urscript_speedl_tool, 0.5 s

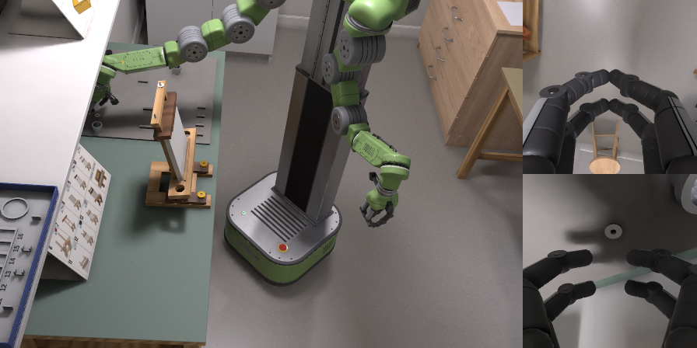R -489 1532 1609, -32 93 19, -51 0 -86, 31, tips 19 -23 131, 18 23 130, -18 23 130, -18 -23 130. L 499 1428 1073, 0 100 0, 96 0 28, 0, tips 19 5 146, 18 -8 146, -18 -7 146, -18 6 146. Base. Camera 1579, 7 76 65, 100 -10 0

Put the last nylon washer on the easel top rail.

speedl(in_tool([0.027, 0.008, 0.053, 0.00, 0.00, 0.00]), a=5) # right
rq_move(192) # right
set_thumb([0.000, 0.000, 0.000]) # right
set_index([0.000, 0.000, 0.000]) # right
set_middle([0.000, 0.000, 0.000]) # right
set_ring([0.000, 0.000, 0.000]) # right
speedl(in_tool([0.000, 0.000, 0.000, 0.00, 0.00, 0.00]), a=5) # left
rq_move(255) # left
set_thumb([0.000, 0.000, 0.000]) # left
set_index([0.000, 0.000, 0.000]) # left
set_middle([0.000, 0.000, 0.000]) # left
set_ring([0.000, 0.000, 0.000]) # left
set_base([0.000, 0.000, 0.000])
